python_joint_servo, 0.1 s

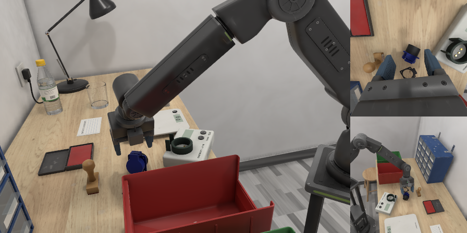R joints -36 35 93 -32 49 93, 483 207 90, 32 -25 -91, -60 -80 1, 68. Camera 45 637 455, 52 -73 -45, -84 -54 -7
arm.servo_j([-0.622, 0.617, 1.628, -0.552, 0.850, 1.628])
arm.gripper.move(0.068)

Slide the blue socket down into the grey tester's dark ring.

arm.servo_j([-0.659, 0.700, 1.539, -0.624, 1.034, 1.990])
